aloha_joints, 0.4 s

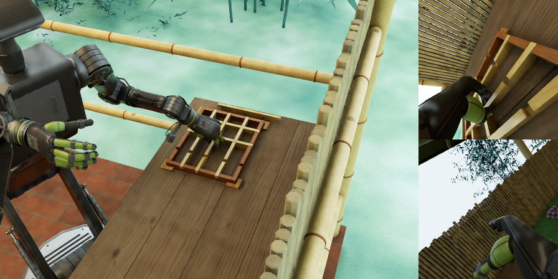R joints 61 20 -30 138 19 -89 117, 448 -25 1297, 49 86 -11, 87 -47 15, 96, tips 15 -12 123, 21 106 124, 4 106 125, -13 107 122, -28 104 102. L joints -34 24 33 124 6 -66 7, 254 528 801, -13 41 -90, -93 -37 -3, 6, tips 15 -36 123, 22 -57 125, 7 -57 124, -10 -40 58, -19 -35 60. Torso joints 429. Base. Camera 1229 -380 1998, -55 50 -66, 69 72 -3
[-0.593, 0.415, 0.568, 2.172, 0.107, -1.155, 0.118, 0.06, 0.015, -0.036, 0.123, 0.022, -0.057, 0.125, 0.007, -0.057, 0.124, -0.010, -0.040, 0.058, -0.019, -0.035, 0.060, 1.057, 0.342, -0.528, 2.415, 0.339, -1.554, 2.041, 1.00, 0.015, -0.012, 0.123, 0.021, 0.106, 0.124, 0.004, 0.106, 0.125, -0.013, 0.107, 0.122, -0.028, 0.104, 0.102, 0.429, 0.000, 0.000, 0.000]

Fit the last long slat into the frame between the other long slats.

[-0.593, 0.415, 0.567, 2.170, 0.107, -1.154, 0.118, 0.17, 0.015, -0.029, 0.124, 0.022, -0.065, 0.126, 0.007, -0.064, 0.125, -0.010, -0.040, 0.059, -0.019, -0.036, 0.060, 1.057, 0.342, -0.528, 2.415, 0.339, -1.554, 2.040, 1.00, 0.015, -0.012, 0.123, 0.021, 0.106, 0.124, 0.004, 0.106, 0.125, -0.013, 0.107, 0.122, -0.028, 0.104, 0.102, 0.429, 0.000, 0.000, 0.000]
